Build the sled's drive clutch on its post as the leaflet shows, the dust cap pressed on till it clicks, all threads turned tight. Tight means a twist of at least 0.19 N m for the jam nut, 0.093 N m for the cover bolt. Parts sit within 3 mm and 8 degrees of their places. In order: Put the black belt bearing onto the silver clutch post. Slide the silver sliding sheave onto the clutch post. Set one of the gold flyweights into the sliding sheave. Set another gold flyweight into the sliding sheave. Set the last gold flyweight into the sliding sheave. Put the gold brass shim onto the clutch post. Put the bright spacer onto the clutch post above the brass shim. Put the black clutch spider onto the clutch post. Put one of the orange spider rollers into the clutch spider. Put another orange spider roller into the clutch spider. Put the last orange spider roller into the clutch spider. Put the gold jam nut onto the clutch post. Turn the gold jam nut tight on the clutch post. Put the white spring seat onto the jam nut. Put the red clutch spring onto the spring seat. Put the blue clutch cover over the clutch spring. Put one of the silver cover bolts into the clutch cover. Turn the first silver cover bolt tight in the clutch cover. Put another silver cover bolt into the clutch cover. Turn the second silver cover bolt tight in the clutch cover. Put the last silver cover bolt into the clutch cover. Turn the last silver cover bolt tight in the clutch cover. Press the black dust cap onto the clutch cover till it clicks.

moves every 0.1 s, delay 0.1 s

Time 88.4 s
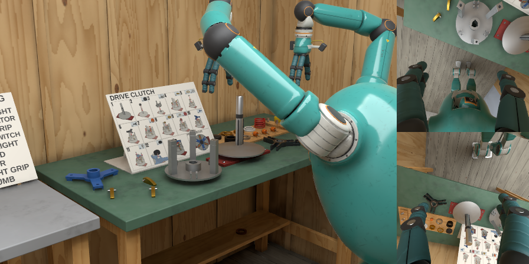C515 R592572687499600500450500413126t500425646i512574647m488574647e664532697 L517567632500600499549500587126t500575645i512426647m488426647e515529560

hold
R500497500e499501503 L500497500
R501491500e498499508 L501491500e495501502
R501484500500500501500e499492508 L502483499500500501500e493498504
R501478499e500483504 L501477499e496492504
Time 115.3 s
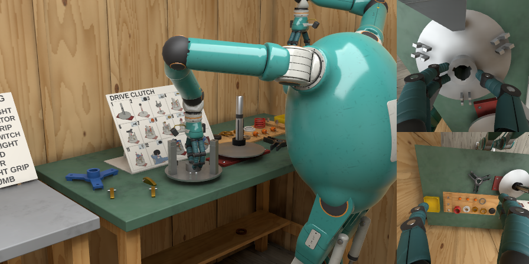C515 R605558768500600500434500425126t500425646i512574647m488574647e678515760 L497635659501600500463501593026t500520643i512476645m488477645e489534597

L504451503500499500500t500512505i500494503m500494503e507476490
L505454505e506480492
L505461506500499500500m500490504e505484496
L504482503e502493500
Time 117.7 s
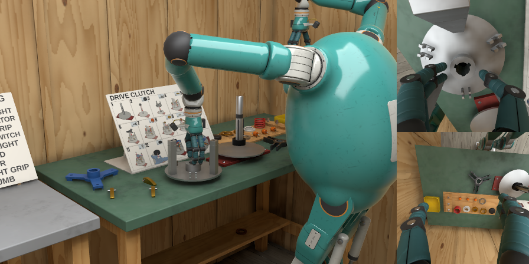C515 R606558768500600500434500425126t500425646i512574647m488574647e678515760 L497639658500600500465500594059t500539645i512463646m488462647e488538598

L500509500
hold
hold
Lt500496500i500504500m500504500
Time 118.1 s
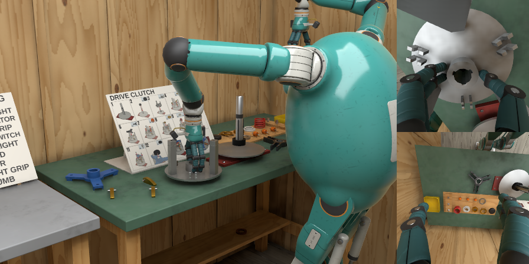C515 R606558768500600500434500425126t500425646i512574647m488574647e678515760 L497642659500600500465500594059t500539645i512463646m488462647e488540599

Lt500488500i500512500m500512500
Lm500512500
Lt500488500i500512500m500512500
Lt500499500i500501500m500501500
L500500500t500489497i500508498m500507498
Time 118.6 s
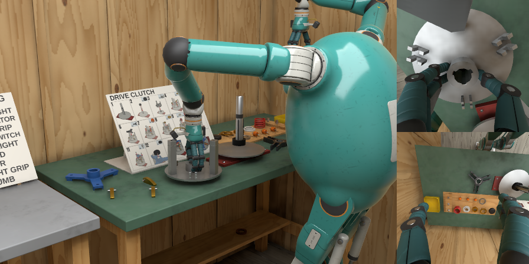C515 R606558768500600500434500425126t500425646i512574647m488574647e678515760 L497642659500600500465500594046t500533646i512469647m488470647e488540599

Lt500480494i500515496m500514496
Lt500473491i500521494m500520494
Lm500519494
Lt500473491i500521494m500520494
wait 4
L500499499
L500499498
hold
hold
L500498499
L500497499
L500496499
L500495499
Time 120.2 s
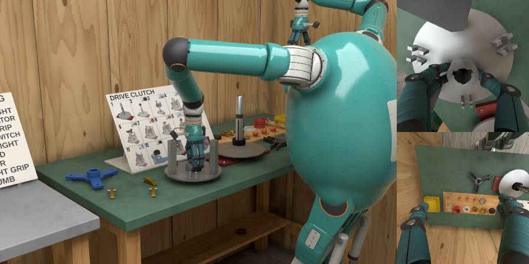C515 R606558768500600500434500425126t500425646i512574647m488574647e678515760 L497642658500600500465500594044t500532645i512469647m488471647e488540599

L500493500
L500492501
L500490501
L500490501
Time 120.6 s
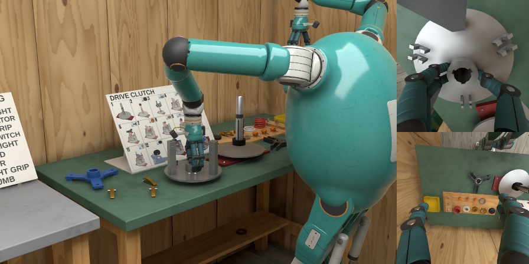C515 R606558768500600500434500425126t500425646i512574647m488574647e678515760 L496641658500600500465500594044t500531645i512469647m488471647e488539598

hold
L501490501
hold
hold
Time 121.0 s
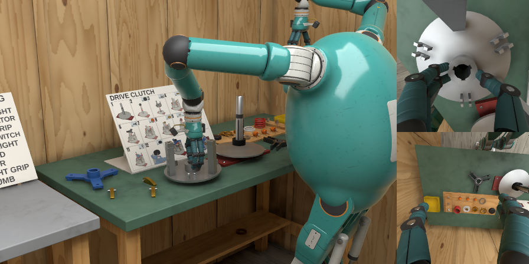C515 R606558768500600500434500425126t500425646i512574647m488574647e678515760 L496639658500600500465500594043t500531645i512469647m488472647e488538597

L500498499
L500499499
L500500499
L500501500
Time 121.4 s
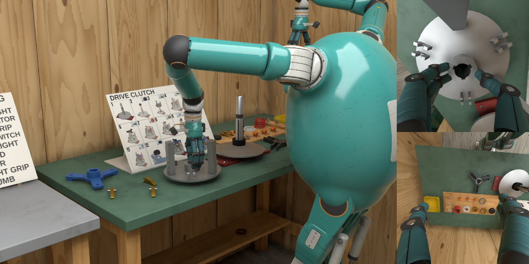C515 R606558768500600500434500425126t500425646i512574647m488574647e678515760 L497639658500600500465500594043t500531645i512469647m488472647e488538597

hold
L500505499t500480494i500517496m500513496
Lt500493498i500506499m500505499
Lt500501500i500500501m500499500
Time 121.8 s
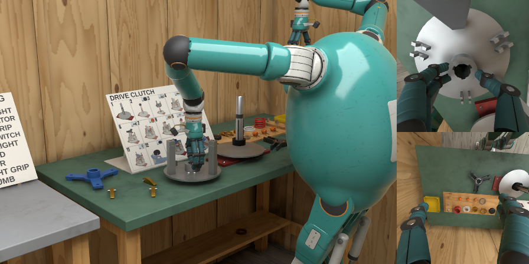C515 R606558768500600500434500425126t500425646i512574647m488574647e678514760 L497640659500600500465500594044t500531645i512468647m488472646e488539598

Lt500502500i500498500m500498500
L499503498t500503500i500497500m500497500
Lt500504500i500496500m500496500
Lt500507500i500494500m500491500
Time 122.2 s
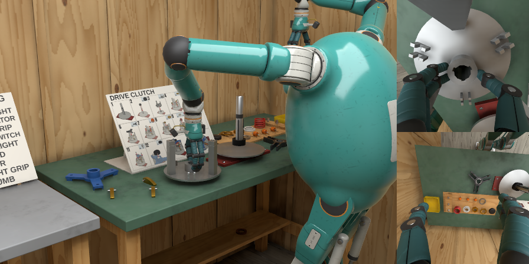C515 R606558768500600500434500425126t500425646i512574647m488574647e678515760 L496640658500600500465500594050t500534645i512465647m488469647e488539598

Li500497500m500493500
Lt500503500
hold
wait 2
R499503491500498500500t500508500i500492500m500492500 L500490500
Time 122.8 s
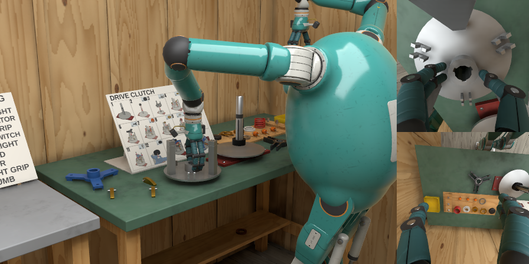C515 R606558768500600500434500425126t500425646i512574647m488574647e678515760 L496641658500600500465500594060t500539645i512462647m488462647e488539598

R497508480500495500500t500512500i500488500m500488500 L500478500e503485495
R493514468501492501500t500511500i500489500m500489500 L500465500
R490519460501490501500t500509499i500490499m500490499 L499459499500500499500
R487522456500489501500t500507500i500489500m500489500 L494463496502498493500
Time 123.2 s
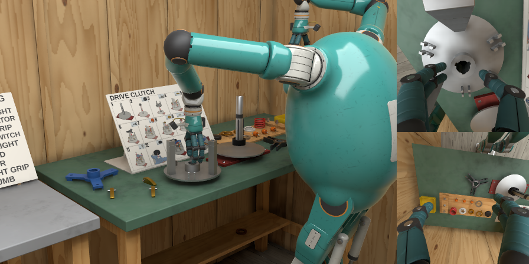C515 R603562758499600501441501419108t500437646i512562647m488562647e677514760 L496629658500600500465500594060t500539645i512462647m488462647e490531593

R484523456500489501500t500506500i500489500m500489500 L485471492505497486500t500496500i500504500m500504500
R482524456500489501500t500506500i500488500m500488500 L474477486509495476500t500488500i500512500m500512500
R481524457500488501500t500507500i500489500m500489500e467489505 L467480481513493469500t500494499i500505499m500505499
R478524459500488501500t500507500i500489500m500489500 L466483482515493469500t500498500i500503500m500502500
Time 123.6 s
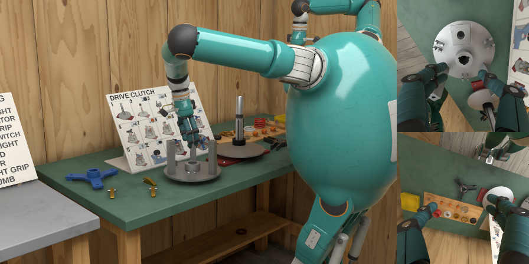C515 R596573738498600502456501410088t500444646i512549647m488549647e665510763 L489617654527596511459501591048t500533646i512468647m488468647e493532580

R477524460500488501500t500508500i500488500m500488500 L469487484514494473500t500498500i500501500m500501500
R476525461499488501500t500508500i500488500m500488500 L478491489511496480500t500489498i500509498m500508499
R475525462499488501500t500509500i500488500m500488500e444495498 L487495493508497488500t500497500i500503500m500503500
R473524463500489502500t500509500i500495500m500495500e441496493 L494498497504499494500t500499500
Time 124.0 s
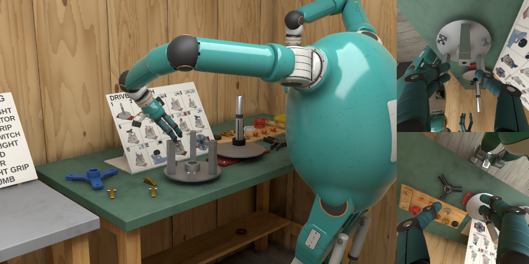C515 R586584720497600502473501404065t500453646i512536647m488536647e641507763 L478611648556577531452500588037t500527645i512472646m488472646e492539579

R472524463500489502500t500509500i500495500m500495500e440501490 Lt500492498i500507499m500507499
R470526464499488501500t500511500i500496500m500496500e440507488 Lt500500501i500501501m500501501
R468525466499488501500t500504500i500499500m500499500e443510484 Lt500495499i500505499m500504499
R467525468500488502500t500506499i500493499m500493499e446514481 Lt500505502i500497501m500498501
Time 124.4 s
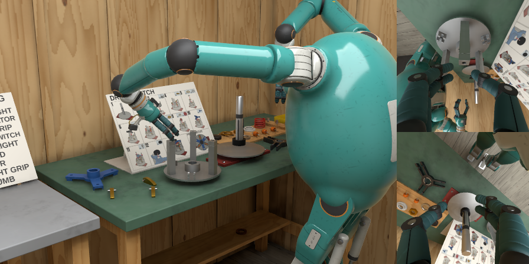C515 R573595704496600501490501400048t500464646i512530647m488530647e614510757 L477611647559574533452499588031t500524644i512476646m488475646e492539579

R467524469500488502500t500504500i500499500m500499500e451516479
R466525469499488502500t500506499i500496499m500496499e455518477 Lt500504501
R464525471499489502500t500514497i500491498m500491498
R462525473500489501500t500502500i500501500m500501500
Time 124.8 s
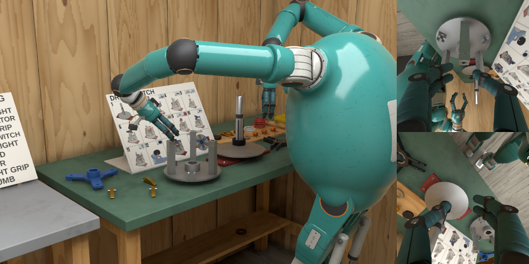C515 R558606690494600500509500400039t500470645i512526646m488526646e594517747 L477611647559574533452499588036t500527646i512474647m488474647e492539579

R461525474500488501500
R460524475499488502500
R460523477499488502500e474524474
R459524479500488502500e476524472
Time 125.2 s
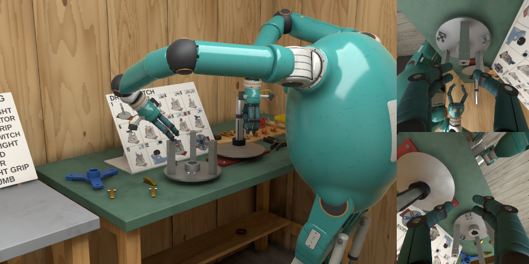C515 R541617678493600498526500403038t500472645i512527646m488527646e580529735 L477611647559574533452499588037t500528646i512474647m488474647e492539579

R457523480500488502500e478527472
R457522483499489501500e481529473
R459520486499490501500e485527474
R468515490499492502500 L500499500
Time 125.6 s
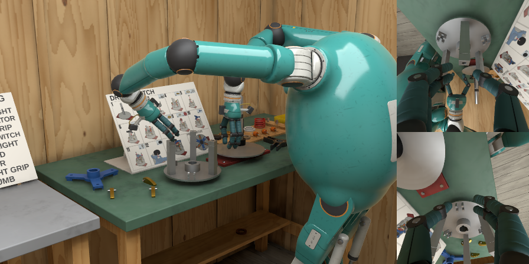C515 R522628670492600496542500409039t500471645i512527646m488527646e571542722 L477611647559574533452500588037t500528646i512474647m488474647e492539579

R479509494500494502500
R489504499
hold
hold
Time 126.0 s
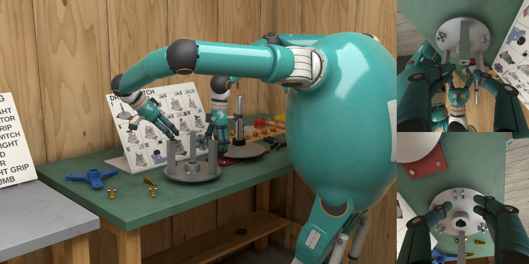C515 R514631667491600495549500413039t500471645i512527646m488527646e569546718 L477611647558574533452499588037t500528646i512474647m488474647e492539579

hold
hold
hold
R500499499 L500501500
hold
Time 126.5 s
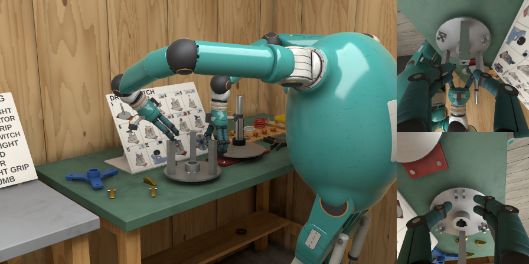C515 R514631667491599495549501413039t500471645i512527646m488527646e569545719 L477611647559574533452499588037t500528646i512474647m488474647e492539579

hold
hold
R499505501 L500507500499500500500t500497499i500502499m500502499
R498511502499501500500t500501500 L499514500498500499500t500494499i500505499m500505499
R497518502t500504499i500497499m500497499 L499522500t500498500i500502500m500502500
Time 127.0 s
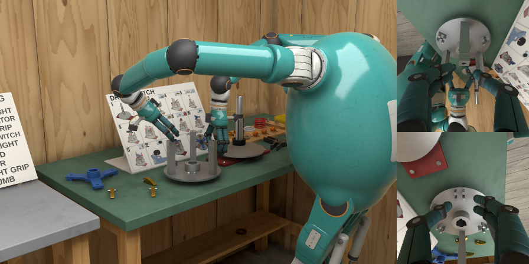C515 R514633667491599495548500413039t500471645i512527646m488527646e569547718 L477613647559574532452500588035t500527645i512474646m488475646e491541581

R497521502500501501500t500501500i500500501m500500501 L500526500t500496499i500504499m500503499e497509508
R499518501t500503500i500497500m500497500 L500522500t500502501i500498501m500498501
R500513500t500499500i500500501m500500501 L500515500
Rt500499500 L500509500
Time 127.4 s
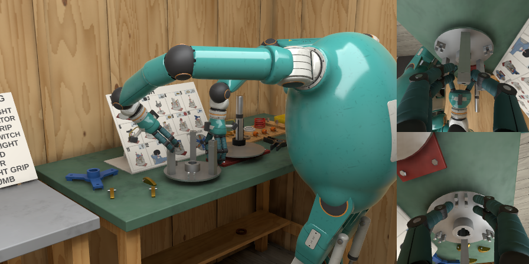C515 R513640668490599495547500412035t500474645i512526647m488526647e569553717 L477622647559574532452501588030t500524645i512477646m488477646e490545584

R500502500i500501500m500501500 Li500499500m500499500
Lt500501500
Rt500504500i500495499m500495499 Lt500495500i500505500m500505500
Rt500511501i500487500m500487500 Lt500488500i500512500m500512500
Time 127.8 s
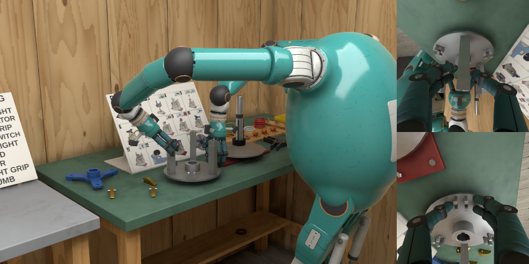C515 R513642668490599495547500412036t500473645i512526647m488526647e569553717 L477624647559574532452501588032t500525646i512476647m488476647e490545584

Rt500511500 Lt500488500i500512500m500512500
Ri500490500m500490500 Lt500494498i500505499m500505499
Rt500504497i500500498m500500498 Lt500488494i500507496m500508496
Rt500512494i500494496m500494496 Lt500479489i500514493m500514493
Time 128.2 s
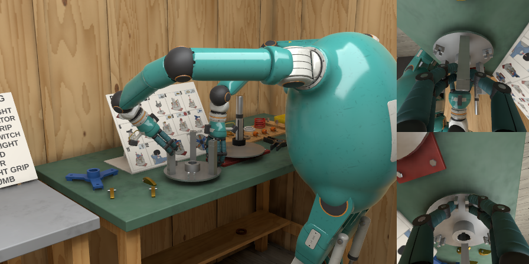C515 R513642668490599495547500412021t500478646i512517647m488517647e569553717 L477624647559574532452501588018t500519646i512483647m488483647e490545584

Rt500521490i500488494m500488494 Lt500478489i500515493m500515493
Rt500523490i500486494m500486494 Lt500476488i500517493m500517493
Rt500523490i500484494m500484494 Lt500477489
Ri500483494m500483494
L500499499
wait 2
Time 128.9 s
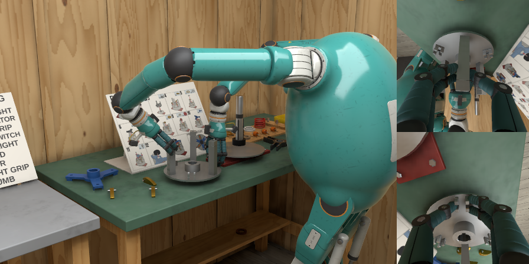C515 R513642668490599495547500412019t500481645i512516646m488516646e569553717 L477624647559574531452501588016t500517645i512484646m488484646e490545584

R500498499 L500498499
R500497500 L500497499
R500496500 L500496500
R500494500 L500494501
R500493500 L500493501
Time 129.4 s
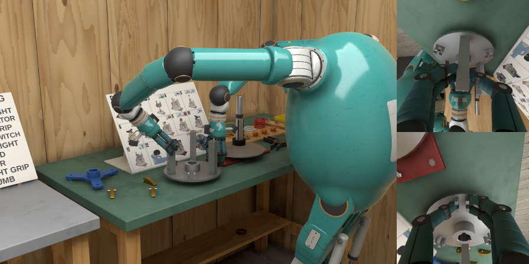C515 R513641668490599495547500412019t500481645i512517646m488517646e569553717 L477623647559574531452502588016t500517645i512484646m488484646e490545583

R500493500 L500493500
R501494500 L500494500
R501494500 L500494500
L499494500
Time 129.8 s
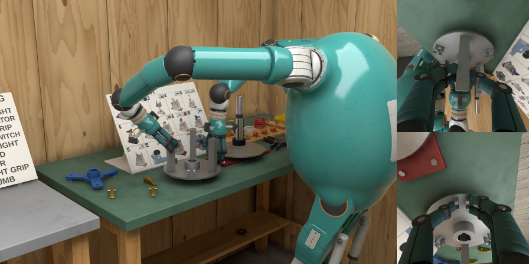C515 R513639668490599495547500412019t500481645i512517646m488517646e569551718 L477621647559574531452501588016t500517645i512484646m488484646e490544583

R501495500
hold
hold
R501493500 L500494500
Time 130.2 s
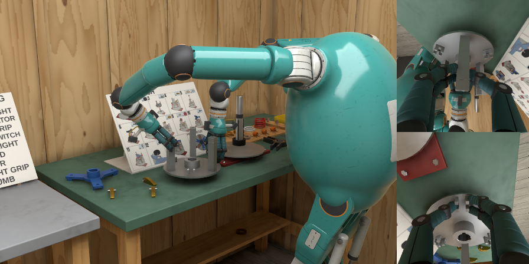C515 R513638668490599495547500412019t500481645i512517646m488517646e569551718 L477621647559574531452501588016t500517645i512484646m488484646e490544583

R501488500 L500488500
R501481499500500500500e500487501 L500480500
R502477499e500484501 L501476500
R501472499500501500500e501481503 L500471500500501500500
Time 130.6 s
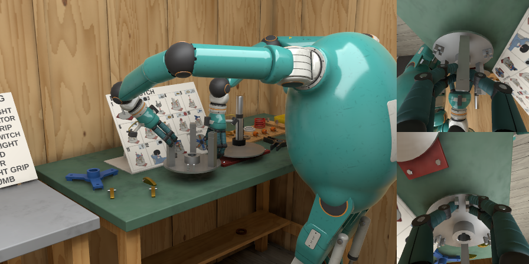C515 R513632668490599495547500412019t500481645i512517646m488517646e569546719 L477614647559574531452501588016t500517645i512484646m488484646e491540581

R501469499e502481503 L500469500
R501468499e502481503 L500468500
R501467500e503480502 L500467501
R502468499500501500500e503482502 L500468501500501499500
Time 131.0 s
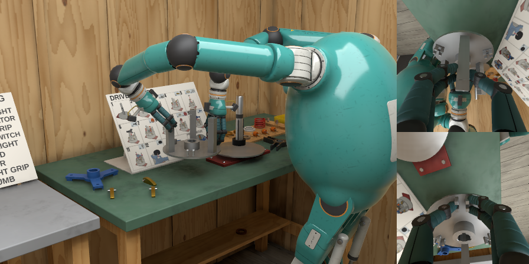C515 R513619668490599495546500411019t500481645i512517646m488517646e570538720 L477601648559574531453501588016t500517645i512484646m488484646e492535579

R501467499e503481501 L500466501
R501468500e503482500 L500468500500501500500
R501468499500500500500e504483500 L500468500
R501467500500501500500e504482500 L500467501500501500500
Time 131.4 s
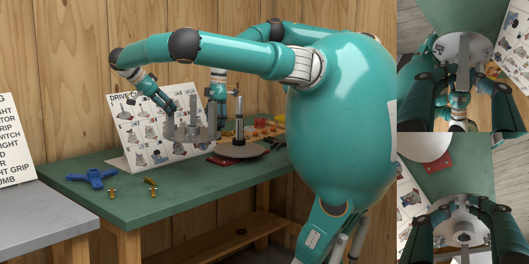C515 R513605667490599495545500411019t500481645i512517646m488517646e572530721 L477587648560574530454501589016t500517645i512484646m488484646e494531579

R503468501e504483501 L501468503
R504468503501501500500e505483503 L502468505500501500500
R505468504e507482504 L504468506
R508470506500502500500e509483507 L507470509500502500500
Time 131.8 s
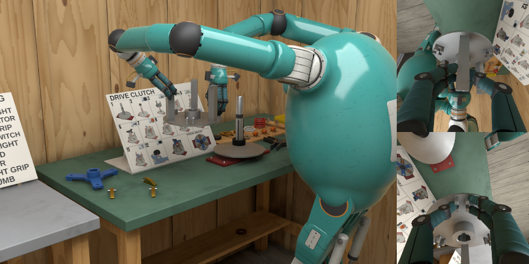C515 R515592669490599496543500410019t500481645i512517646m488517646e574523722 L478574650560574529455502589016t500517645i512484646m488484646e494527580

R510471509e511483510 L509471512
R513474513500502500500e513484513 L511474516500502500500
R515477515500503500500e514485515 L513478519500503499500
R516480517500503500500e516486517 L515481521501503499500
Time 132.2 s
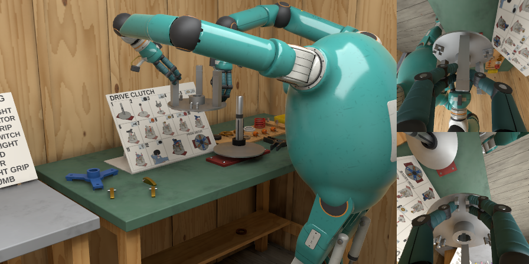C515 R520581674490599496540500408019t500481645i512517646m488517646e580516728 L482564656562574526459502591016t500517645i512484646m488484646e494524584

R518485518500502500500t500522491i500483492m500483492e516489519 L517485523500503500500m500518492
R519488519500502500500e517491520 L518488524500503500500
R520491521500503500500e518493520 L518492525500503500500
R520493521500503500500e519494520 L519494526501503500500
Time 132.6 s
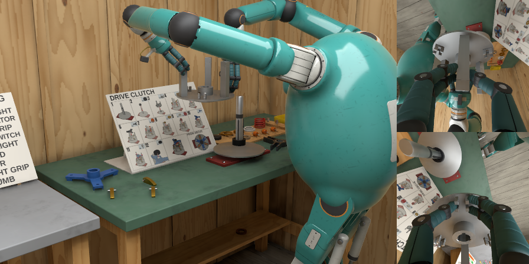C515 R528577683490599496536500407019t500480645i512516646m488516646e587513737 L489559667563574523463502593016t500517645i512484646m488484646e493522591

R520495521500503500500e519495520 L519496526501502500500
R520497521500503500500e519497520 L519498525500502500500
R520497521500503500500e520497518 L519498525500503500500
R520497521500502500500e522497517 L519497526501503500500
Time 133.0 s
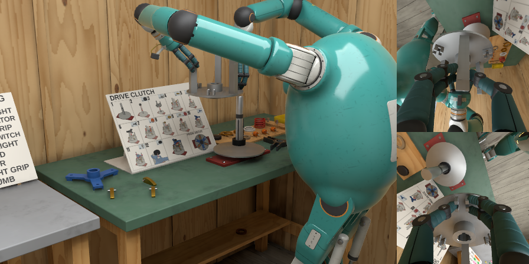C515 R537576692489599496531500405019t500480645i512516646m488516646e596511746 L497559678564574520467502595016t500517645i512484646m488484646e492521599

R519497521500502500500e522498517 L519498526501503500500
R519498521500503500500e522499517 L519499526500503500500
R519498521500503500500e523499516 L519499525500502499500
R519496521500503500500e524499515 L519497525501502500500
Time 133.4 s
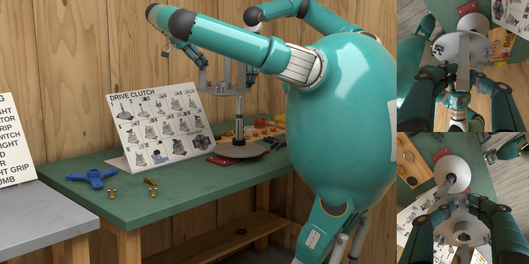C515 R545577702489599497527500404019t500480645i512516646m488516646e606511754 L505559690565574518472502596016t500517645i512484646m488484646e492520609

R520496521500503500500e525500514 L520498525501503500500
R520498521500502500500e525501513 L520500525500503500500
R518497520500502500500e525500512 L519498525500502500500
R516497518500502500500e521501509 L516498522500502500500
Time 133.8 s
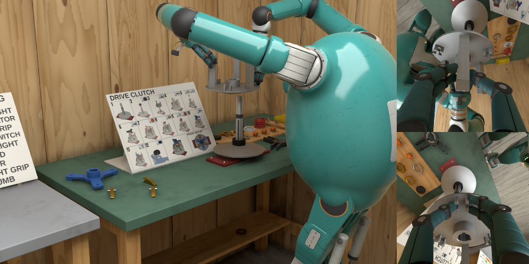C515 R554576711489599497523500403019t500480645i512516646m488516646e618511760 L514559701565574515476502597016t500517645i512484646m488484646e494520620

R513497515500502500500e519501508 L514499518500502500500
R509496510e514499504 L510498513501501500500
R506497506500501500500 L507499508501501500500
R502497502 L504499504
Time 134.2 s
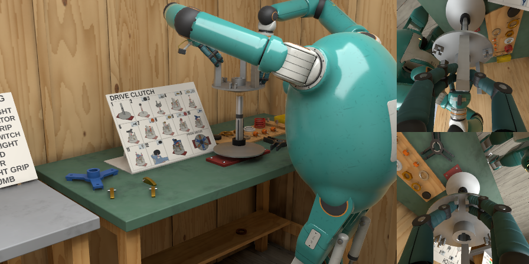C515 R559576717489599498520500402019t500480645i512516646m488516646e625512763 L518559707566574513478502598016t500517645i512484646m488484646e495520627

R500498500 L501499501
hold
hold
R499499498501500500500 L500501498
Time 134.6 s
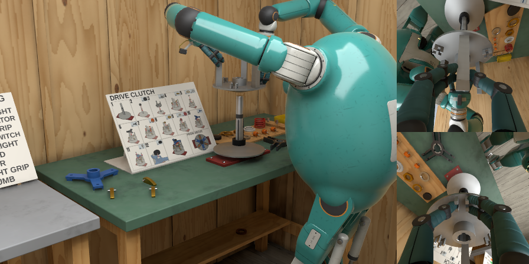C515 R559577717489599498520500402019t500480645i512516646m488516646e625512763 L518559708566574513478502598016t500517645i512484646m488484646e495520627

R500501498 L501504498501500499500
R500503497501500500500 L501506498
R500504498501500500500 L501507498502501500500
R499505498 L501507498
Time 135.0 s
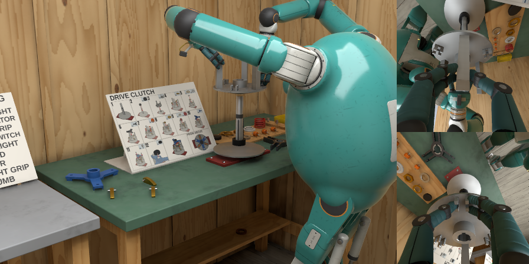C515 R560579716490600499519501402019t500480645i512516646m488516646e624513763 L519562707566574514479500598016t500517645i512484646m488484646e495522626

R499505498 L500506499
R499504499 L500506499
R499505499 L500507499
R499507499 L500508499
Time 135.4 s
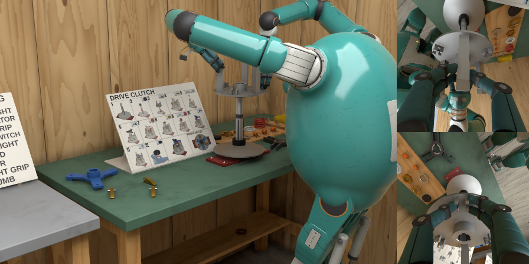C515 R560582716490600499519501402019t500480645i512516646m488516646e623514763 L519565707566574514479500598016t500517645i512484646m488484646e494523626

R499509499 L500510499
R499512499 L500514499
R499515499e496505501 L500517499
R500517499e495506501 L500518499
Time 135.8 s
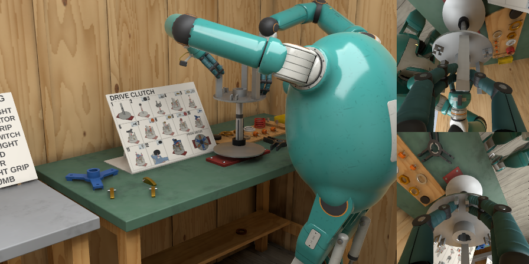C515 R560589716490600500519501402019t500480645i512516646m488516646e621517764 L519572707566574514479500598016t500517645i512484646m488484646e493526626

R500516499e495507501 L501518499e498506500
R500516499e495508501 L500518499e499506500
R499514499e496507501 L500515499e499506500
R499512499e496507501 L500513499e499506501
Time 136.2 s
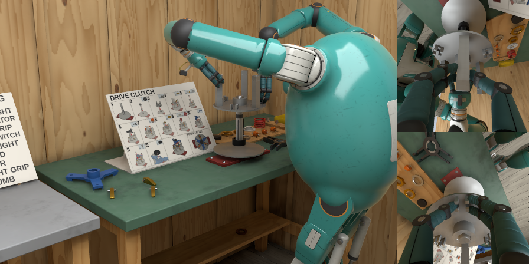C515 R560597716490599500519502402019t500480645i512516646m488516646e620520765 L519580707566574514479500598016t500517645i512484646m488484646e492529626

R500508499e497505501 L500509499e499504501
R499502499e498501500 L500503500
Re499500500
hold
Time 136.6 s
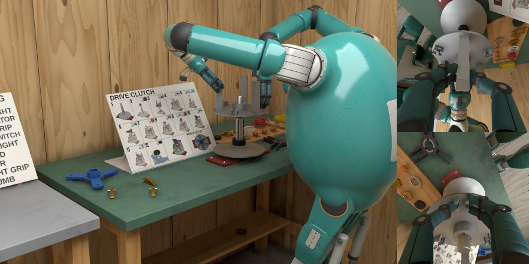C515 R560600716490600500519501402019t500480645i512516646m488516646e619522765 L519583707566574514479500598016t500517645i512484646m488484646e492531626

hold
R500501499 L501501499
R500506499500499501500 L501506499
R500508499 L501508500499500500500
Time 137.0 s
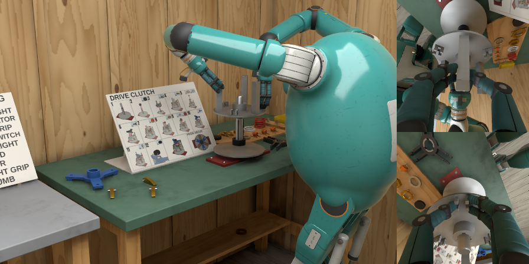C515 R560602716490599500520502402019t500480645i512516646m488516646e619523765 L519584707566574514479500598016t500517645i512484646m488484646e492531626

R500508499500500501500 L501508500499500501500
R500509499 L501509500
R501511499 L501511499
R500514499 L501515499
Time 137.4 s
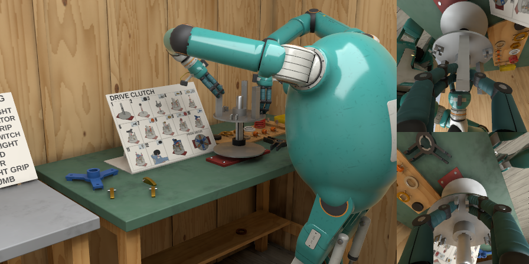C515 R560607716489599499519502402019t500480645i512516646m488516646e618527766 L519589707566574513479501598016t500517645i512484646m488484646e491533627

R500517499e496509501 L501518500
R500519499e495510500 L500520500
R500519499e495511501 L500520500
R500517499e496510501 L501518499
